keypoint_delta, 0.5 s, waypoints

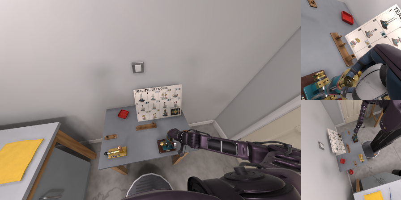R 128 637 231, 0 100 0, -65 0 76, 6, tips 10 27 104, 13 52 105, 6 38 53, -9 35 47, -18 35 43. Base. Camera 829, 0 75 66, 100 0 0

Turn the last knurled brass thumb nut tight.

R500500500503501497498501504t501496500i500503500m500500500r500500500l500500500 B500500500
